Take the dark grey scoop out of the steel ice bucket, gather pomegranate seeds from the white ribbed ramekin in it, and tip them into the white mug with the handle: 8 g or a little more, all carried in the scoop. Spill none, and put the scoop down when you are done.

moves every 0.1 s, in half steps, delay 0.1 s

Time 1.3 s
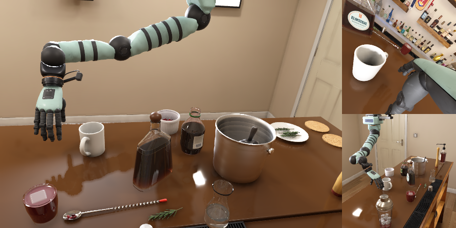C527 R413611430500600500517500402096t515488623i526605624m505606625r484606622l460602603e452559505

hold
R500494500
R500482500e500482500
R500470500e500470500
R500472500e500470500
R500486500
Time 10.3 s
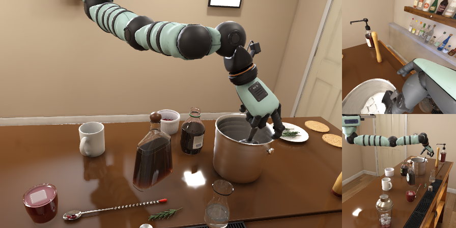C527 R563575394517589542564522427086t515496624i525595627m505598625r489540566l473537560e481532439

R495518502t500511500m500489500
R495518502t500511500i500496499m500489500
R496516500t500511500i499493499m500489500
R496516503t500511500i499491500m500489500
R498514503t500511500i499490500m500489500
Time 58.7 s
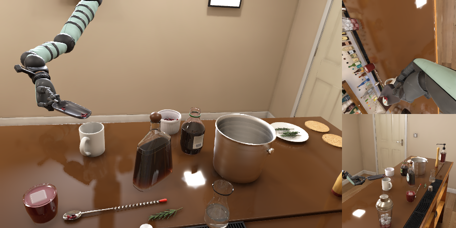C527 R399597453575487435490595470002t515536625i521553625m505553625r488543556l472540551e367574573

R503482495503498523500t504522491i499486493m500494497
R505480498501500523500t504520492i499487494m500495498
R506476497500500525500
R506478494500498525500
R507478492499498522500t504522491i499486494m500494497
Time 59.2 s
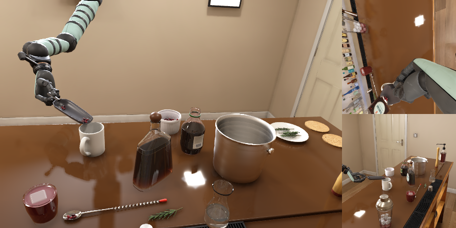C527 R400593452576507436469591472002t515536624i521553625m505554625r488543556l472540551e370573572

R507480495500498521500t504520492i499487494
R509480496500498521500
R507480492498496520500
R508480493498496520500
R508480493499498518500
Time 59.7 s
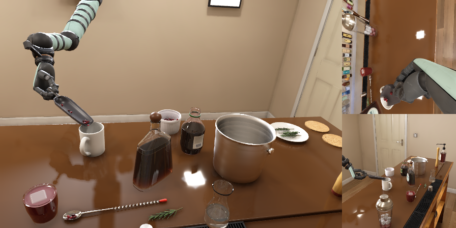C527 R402588451575522438452583471002t515536624i521554625m505554625r488543556l472540551e374570570

R511482492499496518500t504522491i499486494
R508482493499496518500t504520492
R510480494499496518500
R514480492501496519500
R514480492501496519500
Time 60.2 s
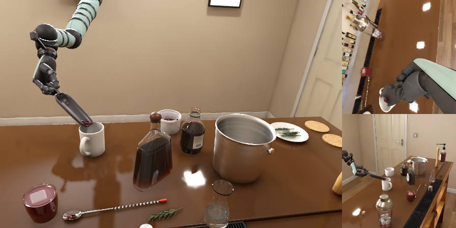C527 R405582449572537441438571468002t515537624i521554625m505554625r488543556l472540551e380565567

R516482493502498517500t504522492
R515480490504498518500t504520492
R516478488504496518500t504521491
R515482490503498515500t504524490i499484493m500492497
R514486492504498514500t505527488i499482492m500491496
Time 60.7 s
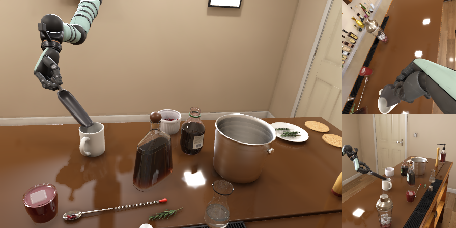C527 R409578446567549445429562468002t515537624i521554625m505554625r488543556l472540551e386561564

R512488495503498511500t505528487i498481491m500490495
R507494499501500507500
Rt504521492i499485494m500494497
Rt504519493i499486494
R497498496500500500500
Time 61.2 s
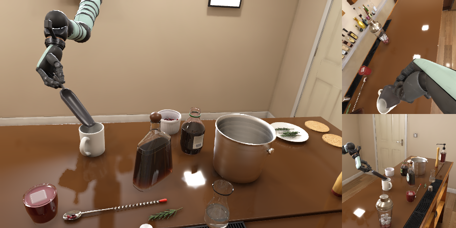C527 R411577446564554446425558468002t515537624i521554625m505553625r488543556l472540551e392557563

Rm500495497
R498498499
hold
hold
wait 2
R496494503499502497500
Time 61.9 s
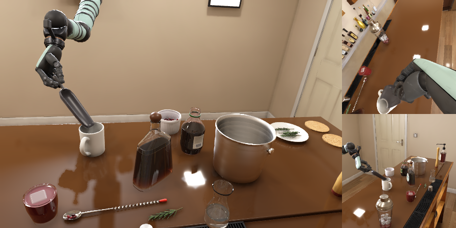C527 R411576445564555446425558468002t515536624i521553625m505553625r488543556l472540551e392557563

R493488505497502496500
R490480506498504495500
R488474509498504492500
R491472509497500494500
R494474506499494497500t503522491i499486493m500494497
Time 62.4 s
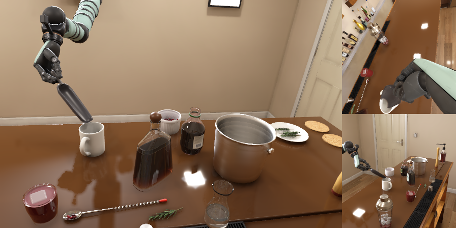C527 R409572447565551444426560469002t515536624i521553625m505553625r488543556l472540551e389558564

R506470501498484503500t503520492i499487494m500495498
R513470501497476510500t503523491i499485493m500493497
R521470503498472512500t504521492i499486494m500494498
R523470504497470514500t504523491i499485493m500493497
R522470506497468514500t504526489i499483492m500491496
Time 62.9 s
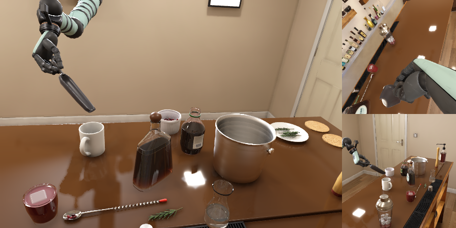C527 R412563448571554455430554454002t515537624i521554625m505554625r488543556l472540551e384549560

R518470508498468512500t504524490i499484493m500492496
R518468513498470512500t504521492i499486494m500494497
R519470515498470512500t504524490i499484493m500492496
R521468516498468512500t504521492i499486494m500494497
R521466521498468512500t504524490i499484492m500492496
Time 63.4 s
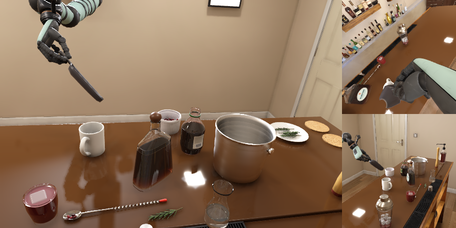C527 R417556452574562473439545435002t515537624i521554625m505553625r488543556l472540551e382538558

R518468526497470510500t504521492i499486493m500494497
R517470528497470510500t504524490i499484492m500492496
R515472527497470510500t504527488i499483492m500491495
R516472525497472510500t505529487i499482492m500490495
R512480520498480508500
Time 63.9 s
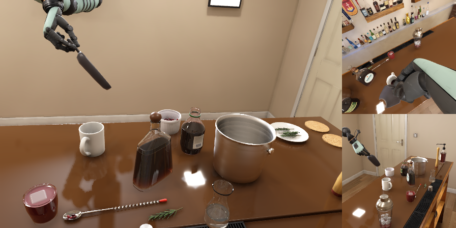C527 R422547460571570494458536417001t515537624i521553625m505553625r488543556l472540551e381522557

R507488513498486503500t504525489i499483492m500491496
R502496508t504519493i499487494m500494497
hold
R500500500
hold
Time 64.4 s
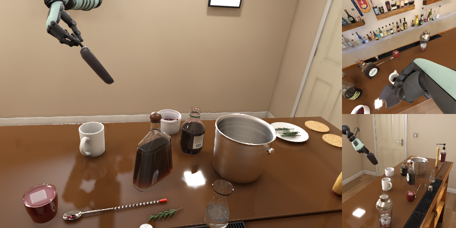C527 R424545463570572499464534413002t515537624i521554625m505553625r488543556l472540551e380520557

hold
B502497502
B505491506
B509484511
B514478515
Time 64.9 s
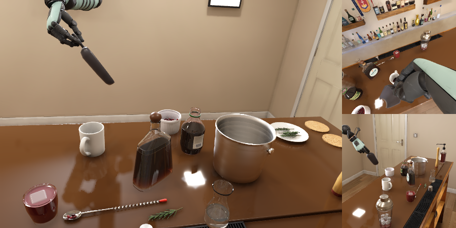C527 R425545461570572500465534413002t515537624i521554625m505553625r488543556l472540551e381520555

B518472518
B521466522
B523461525
B526457528
B529453531
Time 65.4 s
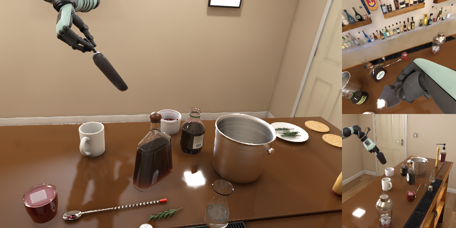C527 R441545446570572505472534410002t515537624i521554625m505553625r488543556l472540551e390520535

B532450534
B534447536
B536445537
B537443538
B537442539
